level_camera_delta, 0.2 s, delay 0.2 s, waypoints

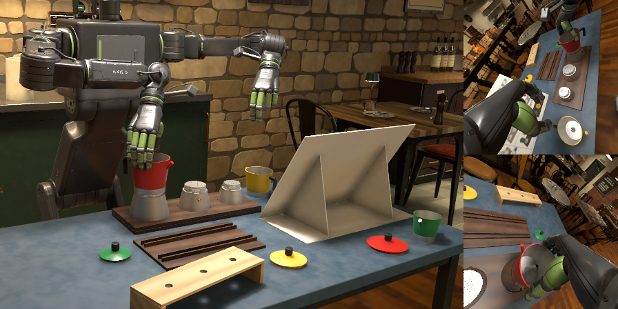R -182 400 1415, 1 100 0, -10 0 -99, 95, tips 13 -11 123, 21 99 125, 4 99 125, -13 94 122, -28 95 107. L 96 315 1651, 0 100 1, 20 -1 98, 44, tips 16 -17 124, 23 -76 125, 6 -76 125, -10 -40 66, -21 -39 60. Base. Camera 567, 2 26 97, 100 -6 0

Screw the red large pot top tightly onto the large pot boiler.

R499504498499514501486t503537504i499481502m501489500r500496501l500500500 L500501499500500500501t500501500i500500500m500500500r500500500l500500499 B500500500
